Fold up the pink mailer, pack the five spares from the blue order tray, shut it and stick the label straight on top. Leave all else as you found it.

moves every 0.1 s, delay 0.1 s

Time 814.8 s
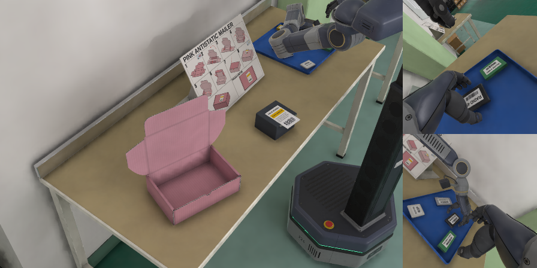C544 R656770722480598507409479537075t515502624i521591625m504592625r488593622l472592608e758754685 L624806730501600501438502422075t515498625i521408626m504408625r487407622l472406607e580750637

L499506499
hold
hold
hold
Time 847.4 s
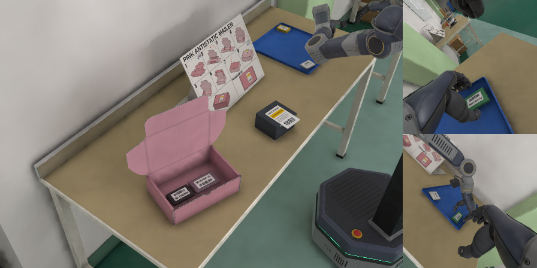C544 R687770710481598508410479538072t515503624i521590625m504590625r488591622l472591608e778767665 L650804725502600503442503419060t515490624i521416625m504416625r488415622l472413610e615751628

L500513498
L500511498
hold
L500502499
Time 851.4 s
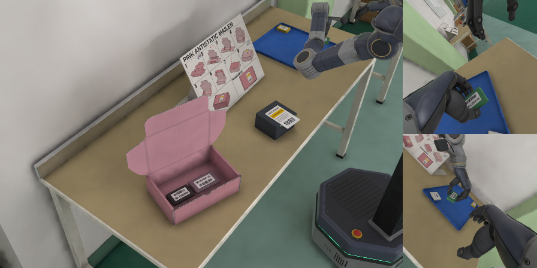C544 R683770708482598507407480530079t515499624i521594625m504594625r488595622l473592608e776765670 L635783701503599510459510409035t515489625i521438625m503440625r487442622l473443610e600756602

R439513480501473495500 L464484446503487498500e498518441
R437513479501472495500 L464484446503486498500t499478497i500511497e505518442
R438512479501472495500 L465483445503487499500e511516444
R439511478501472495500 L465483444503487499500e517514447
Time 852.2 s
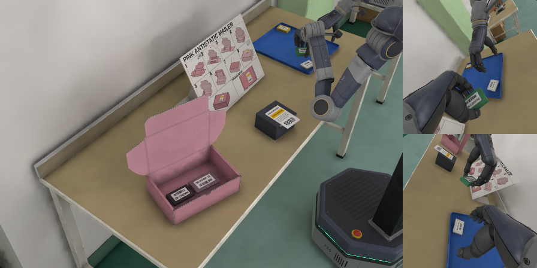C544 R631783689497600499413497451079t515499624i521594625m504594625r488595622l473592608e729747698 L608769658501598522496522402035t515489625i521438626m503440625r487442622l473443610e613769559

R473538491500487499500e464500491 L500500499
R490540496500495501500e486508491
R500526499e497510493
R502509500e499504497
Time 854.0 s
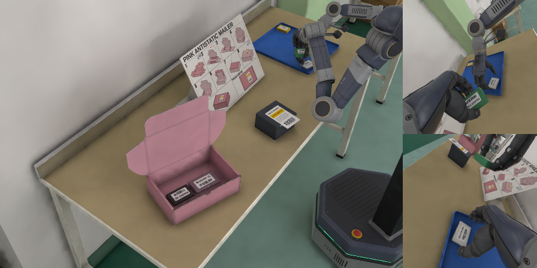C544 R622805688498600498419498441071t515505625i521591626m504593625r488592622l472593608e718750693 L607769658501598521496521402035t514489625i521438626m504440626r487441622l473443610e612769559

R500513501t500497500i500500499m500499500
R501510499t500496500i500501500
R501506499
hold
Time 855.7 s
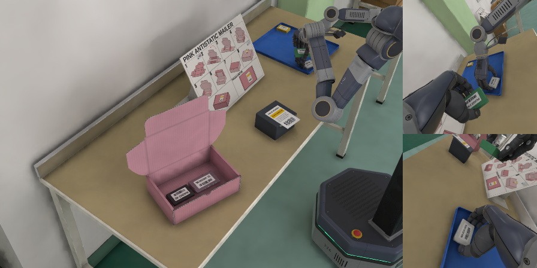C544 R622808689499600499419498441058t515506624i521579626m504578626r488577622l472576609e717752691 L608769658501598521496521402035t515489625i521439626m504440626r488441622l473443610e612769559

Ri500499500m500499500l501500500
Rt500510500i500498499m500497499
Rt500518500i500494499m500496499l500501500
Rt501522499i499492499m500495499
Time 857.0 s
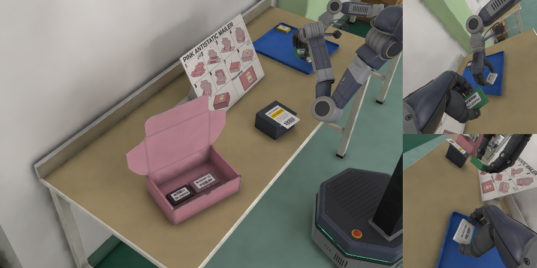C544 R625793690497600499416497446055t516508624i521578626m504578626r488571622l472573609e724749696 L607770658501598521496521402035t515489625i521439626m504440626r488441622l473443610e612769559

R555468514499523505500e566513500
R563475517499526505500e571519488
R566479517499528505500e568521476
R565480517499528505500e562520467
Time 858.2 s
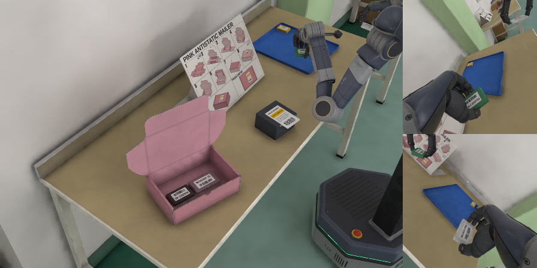C544 R687769709480598508410479538055t516508624i521578626m504578626r488571622l472573609e778767665 L608769658501598521496521402035t515489625i521439626m504440626r488441622l473443610e612769559

hold
R502499499
B499501500
Rt499519498m501493498 B496506500
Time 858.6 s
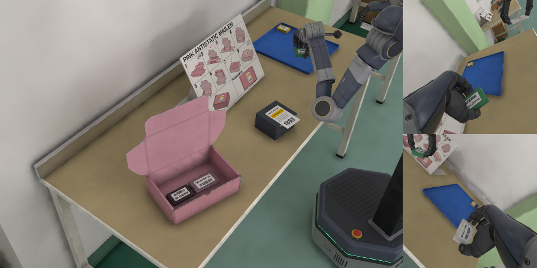C544 R688769709481598508410479538055t515508624i521578626m504578626r488571622l472573609e778766665 L608769658501598521496521402035t515489625i521439626m504440626r488441622l473443610e612769559

B491513500
B485520500
B480526501
B476532501
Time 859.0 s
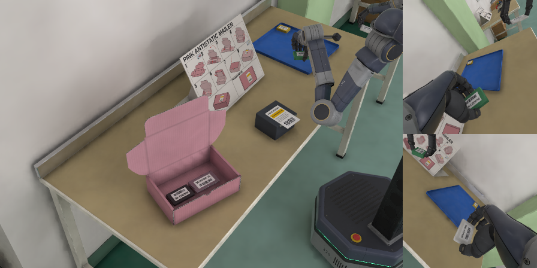C544 R684769700481598508410479537055t514508624i521578626m504578625r488571622l472573609e775766656 L604769649501598520496520402035t515489625i521438626m504440626r488441622l473443610e609769549

Rt502519498 B473537501
B469542500
B466546500
B463550501
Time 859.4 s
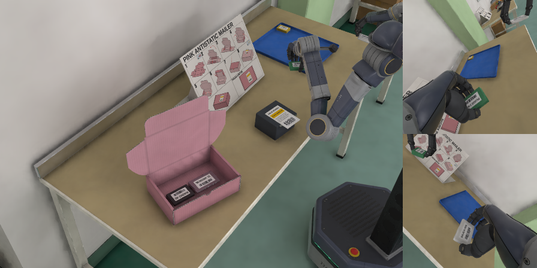C544 R676770679481598507410479537055t515508624i521578626m504578625r488571622l472573609e767766635 L596769628501598520496520402035t515489625i521438626m504440626r488441622l473443610e600769529

B461553501
B460555501
B459556501
B458557501
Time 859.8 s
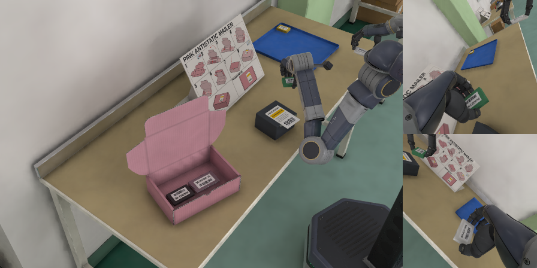C544 R663769647481598508409479537055t515508624i521578626m504578625r488571622l472573609e756766608 L584769596501598521497521402035t515489625i521438626m504440626r488441622l473443610e590769501

B458556501
B460555501
B461553501
B463550501
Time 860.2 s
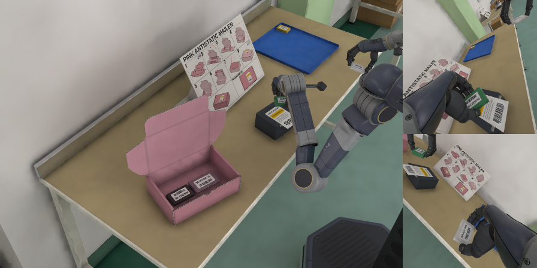C544 R654769622481598508409479537055t515508624i521578626m504578625r488571622l472573609e745766580 L574769571501598521497521402035t515489625i521439626m504440626r488441622l473443610e579769472

B466547501
B469543500
B472537500
B476532501
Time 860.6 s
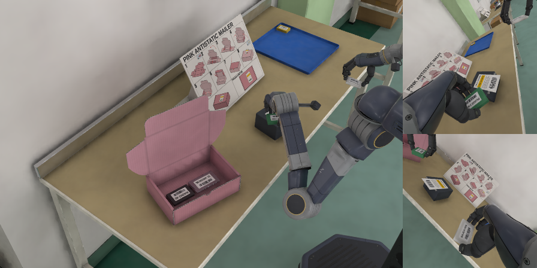C544 R645769600481598508409480537055t515508624i521578626m504578625r488571622l472573609e737766558 L565770549501598521497521402035t515489625i521439626m504440626r488441622l473443610e571769450

Rt502519498 B481526501
B485520500
B490513500
B495507500
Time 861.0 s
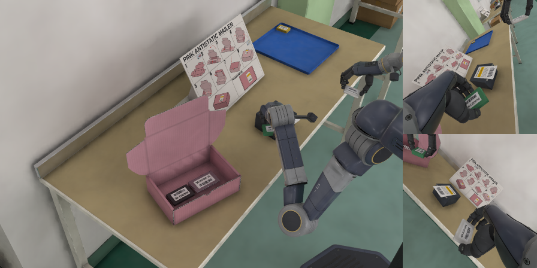C544 R641769589481598508409479537055t516508624i521578626m504578625r488571622l472573609e733766547 L561769538501598521497521402035t515489625i521439626m504440626r488441622l473443610e567769439

B498504500
B499508500
B498516500
B496525500
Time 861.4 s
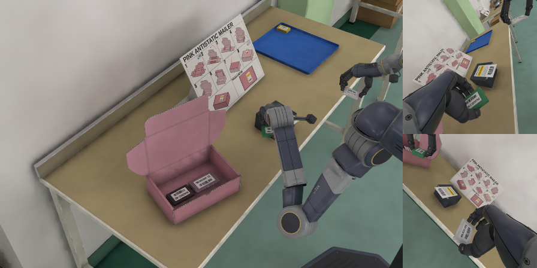C544 R639770588480598507409479537055t516508624i521578626m504578625r488571622l472573609e730766545 L560769536500598520497520402035t515489625i521438626m504440626r488441622l473443610e564769437

B495533501
B494541501
B493547500
B492553500
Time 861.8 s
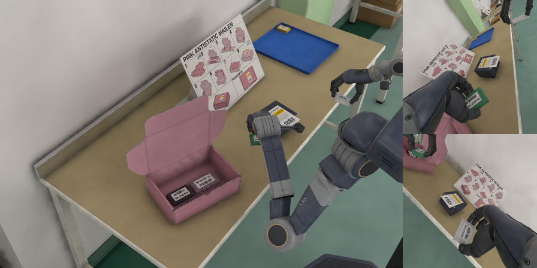C544 R626769575481598507409479536055t516508624i521578626m504578625r488571622l472573609e717766533 L546769524500598521497521402035t515489625i521438626m504440626r488441622l473443610e552769425

B492558501
B491562501
B490565501
B490567501
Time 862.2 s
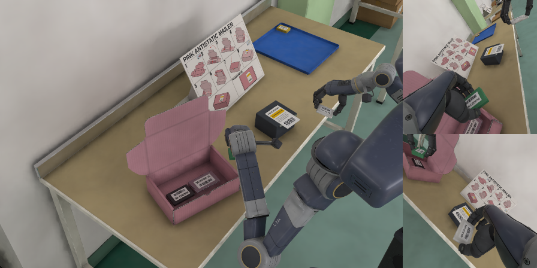C544 R602769555481598507409479536055t516508624i521578626m504578625r488571622l472573609e696766515 L523769503500598521497521402035t515489625i521438626m504440626r488441622l473443610e531769407

B490569501
Lt499478497r500502499 B489569500
B489568500
B490567501
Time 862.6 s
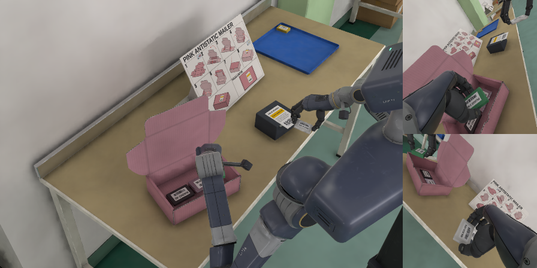C544 R582769537481598507409479536055t516508624i521578626m504578625r488571622l472573609e674766495 L503769485501598521498521402035t515489625i521439626m504440626r488441622l473443610e509769386

B491564501
B491560501
B492556501
B493550500
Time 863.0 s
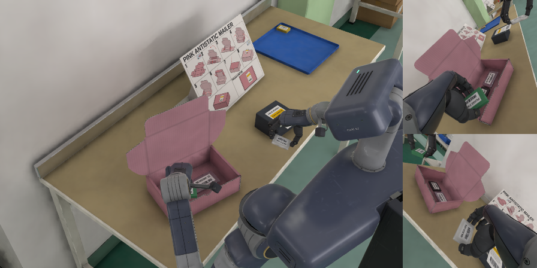C544 R561769519481598507409480536055t516508624i521578626m504578625r488571622l472573609e653766477 L482770466501598521498521402035t514489625i521439626m504440626r488441622l473443610e489769368

B493544500
B494537500
B496529501
B497521501
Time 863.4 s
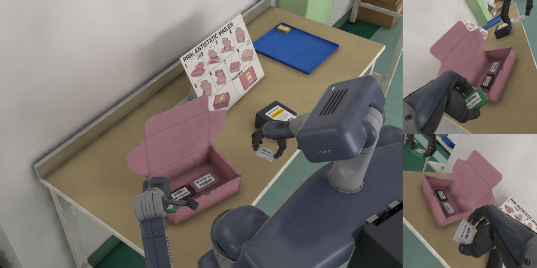C544 R549769507481598508409480536055t516508624i521578626m504578625r488571622l472573609e641766466 L470769454501598521498521402035t514489625i521439626m504440626r488441622l473443610e476769356

B498514500
hold
hold
hold
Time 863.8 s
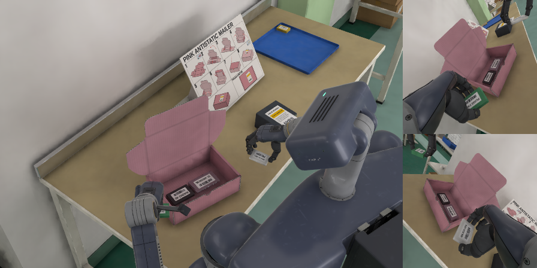C544 R546769505481598507409480536055t516508624i521578626m504578625r488571622l472573609e638766463 L467770452501598521498521402035t514489625i521439626m504440626r488441622l473443610e474769354

Lt501478497
hold
hold
L509505524497490499500
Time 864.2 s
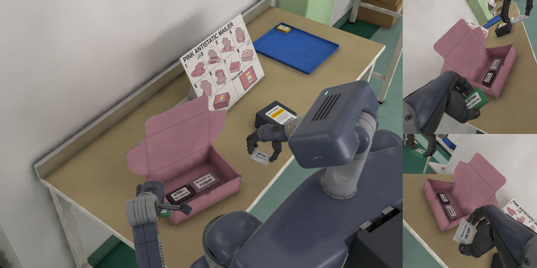C544 R546769505481598507409479536055t516508624i521578626m504578625r488571622l472573609e638766464 L467769453500598521498521402035t515489625i521439626m504440626r488441622l473443610e474769354

L518510549494480498500e475492549
L523512560493476499500e473486565
L522511561493475499500e482484574
Rt500519499m499493499 L522513560494475499500e495484577
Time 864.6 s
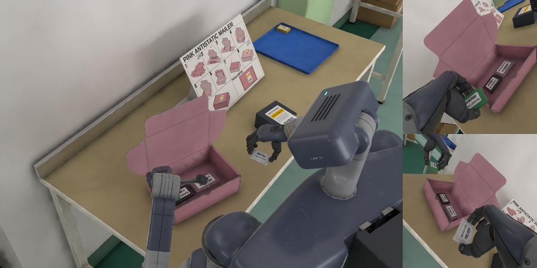C544 R546769505481598507409480536055t516508624i521578626m504578625r488571622l472573609e638766464 L475775476499600509530509405035t515489625i521438626m504440626r488441622l473443610e464764380

L522517559495475499500e507484576
L518527545496481500500e514492553
L510539524498490500500e516505519
L503547507500496500500e514514496
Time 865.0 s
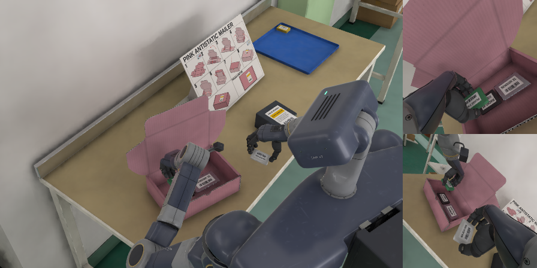C544 R547769506481598507409479536055t515508625i521578626m503578626r488571622l472573609e638766463 L482787495499600502554502416035t515489625i521438626m504440626r488441622l473443610e468761402

L500549500e511516488
L500540498e509512489
L500526499
L500513499
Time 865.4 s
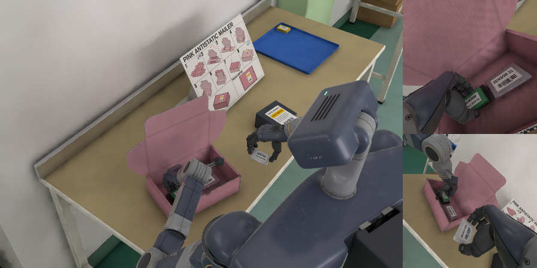C544 R546769505481598507409479536055t515508625i521578626m503578626r488571622l472573609e638766463 L482804495498600502555503416035t515489625i521438626m504440626r488441622l473443610e472766398

L500505499
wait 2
Lt501484498i499508497m500504498r500501500
Lt500495500i500502500m500501500
Lt500501500i500499500m500499500r500499500l500499500
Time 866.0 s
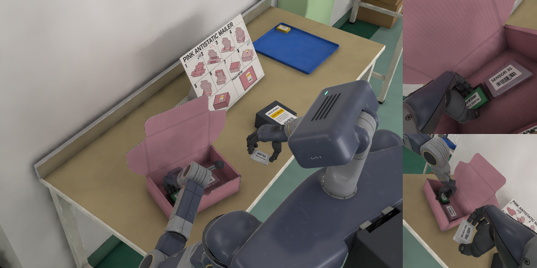C544 R547769505481598507409479536055t515508625i521578626m503578626r488571622l472573609e638766463 L482805495498600502555503416037t515490625i521438626m504439626r487440622l473443610e472766397

Lt500502500i500498500m500498500r500498500l500497500
Rt499519498m501493498 Lt500503500i500497500m500496500r500496500l500496500
Lt500503500i500495500m500495500r500494500l500494500
L500499499t500506500i500484500m500481500r500485500l500486500
Lt500501500i500485500m500480499l500481500
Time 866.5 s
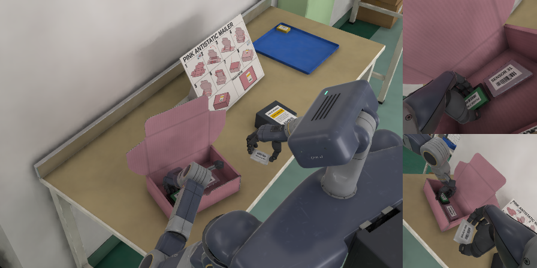C544 R547769505481598507409479536055t514508624i521578626m504578625r488571622l472573609e638766463 L482805495498600502555503417049t515494625i521430626m504431626r487432622l473434610e472766397

Lt500496500m501482498r500489499l500484500
Lt500493500m500496499r500493499l500490499
Lt500493500m500502501
Rt502519498m500492499 Lm500505501r500498500
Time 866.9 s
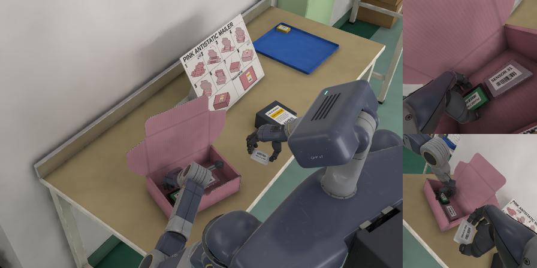C544 R547769505481598507409479536055t514508624i521578626m504578625r488571622l472573609e638766463 L482805495498600502555503417056t515489625i521420626m504417625r487419621l473418609e472766397

hold
hold
L500499499
hold
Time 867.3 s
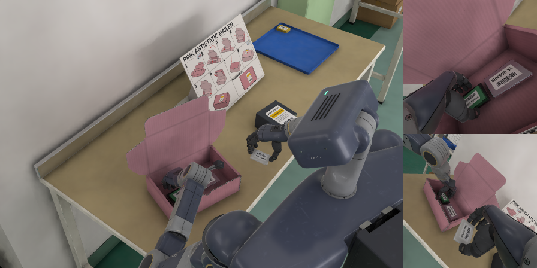C544 R547769505481598507409479536055t515508624i521578626m504578626r488571622l472573609e638766463 L482805495498600502555503417053t515487625i521420626m504420625r487419621l473417609e472766397

L500493499
L500473499
R494501499500502499500 L500454498
R472505501498511497500 L499449495501501500500e486484510
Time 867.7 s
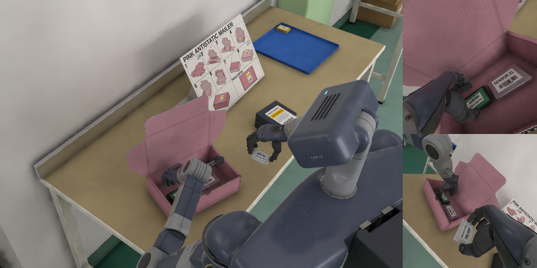C544 R546770505481598508409480537055t515508624i521578626m504578626r488571622l472573609e638766464 L482794495498600503555503417052t515487625i521420626m504420625r487419621l473417609e470764399

R449510503496520495500e462492545 L497452490501504500500
R439511504495524494500e448488551 L489463474502510501500
R438510504496524495500e437486545 L483475457504517501500
R438513502497524495500e431486534 L481482444506522501500e506524434
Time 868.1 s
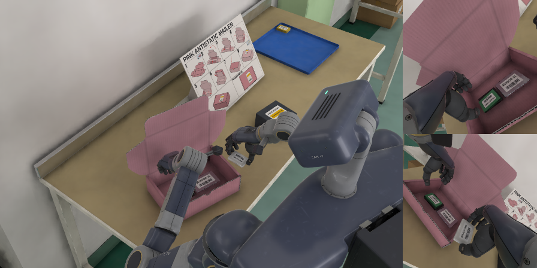C544 R522775507492600504424491565055t515508624i521578626m504578626r488571622l472573609e616762483 L478778485498600507542507410052t515487625i521420626m504420625r487419621l473417609e464762390

R438518502497525495500e427485523 L480484438507525501500e529534432
R453528501498519496500 L478483436507526501500e535528437
R476540501499510498500 L477483437507526502500
R493548501 L484487454506519502500
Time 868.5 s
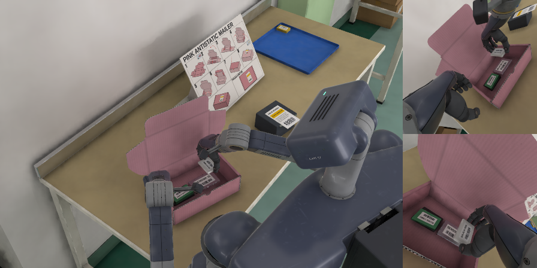C544 R503787508500600502444498583055t515508624i521578626m504578626r488571622l472573609e594759487 L469771458500598518506518402052t515487625i521420626m504420625r487419621l473417609e477773363

R500549500500501501500 L495494480503509501500
R502540500e507512488 L501499496
R502526500
R501513500 L500500500
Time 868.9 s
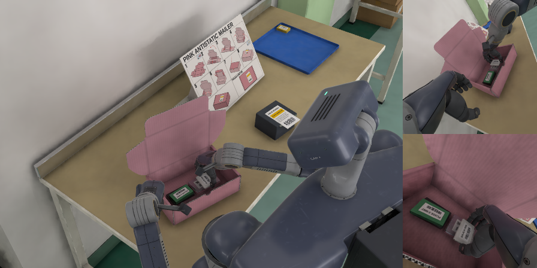C544 R503805508499600502445498583055t515508624i521578626m504578626r488571622l472573609e597765482 L467770453500598521498521402052t515487625i521420626m504420625r487419621l473417609e479773359

hold
hold
hold
hold
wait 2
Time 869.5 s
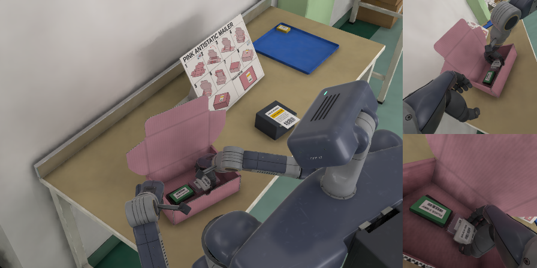C544 R503805508499600502445498583055t515508624i521578626m504578626r488571622l472573609e597765481 L467769453500598521498521402052t515487625i521420626m504420625r487419621l473417609e479773359

R501500500
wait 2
R501500500t501513499i500492499m500495499
Rt500504500i500498500m500498500
Rt500499500i500501500m500501500r500501500l500501500
Rt500498500i500503500m500503500r500503500l500503500
Rt500497500i500504500m500504500r500504500l500504500
Rt500497500i500505500m500506500r500506500l500506500
Rt500494500i500510500m500513500r500515500l500516499
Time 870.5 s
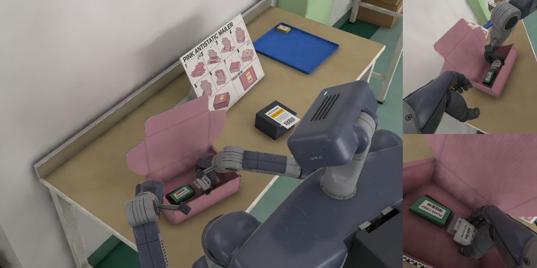C544 R503805508499600502445498583061t515505624i521582626m504581626r488575622l472577610e597765481 L467770453500598521498521402052t515487625i521420626m504420625r487419621l473417609e479773359

Rt500498500i500508500m500513499r500515500
hold
Rt500502500m501500500
Rm500497500
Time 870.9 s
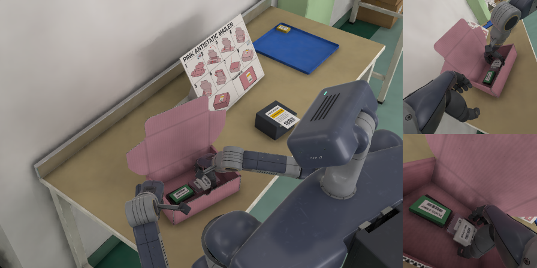C544 R503805508499600502445498583075t515502624i521590626m504594625r488590622l472591609e597765481 L467770453500598521498521402052t515487625i521420626m504420625r487419621l473417609e479773359

hold
Rm500498500
R501498500
R501493500
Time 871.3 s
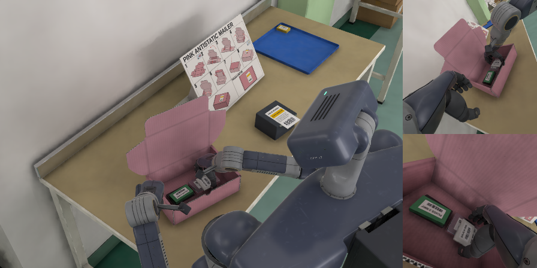C544 R503805508499600502445498583072t515503624i521590626m504590625r488590622l472591609e597765481 L467769453500598521498521402052t515487625i521420626m504420625r487419621l473417609e479773359

R501474500
R501454499
R504446498500498500500e496482518
R513449498501495501500e506485516
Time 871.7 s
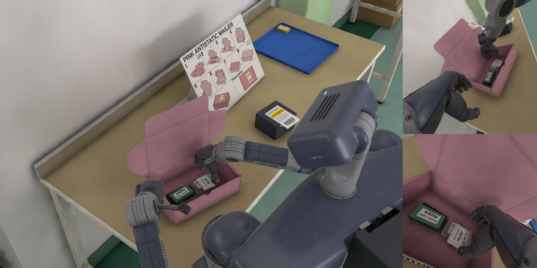C544 R503789508498600502444497583072t515503624i521591626m504590625r488590622l472591609e595760486 L467770453500598521498521402052t515487625i521420626m504420625r487419621l473417609e479773359

R535461498503487503500e535499502
R554474496504479505500e560514483
R564481495504475506500e561528458
R565484494504475506500e549531444
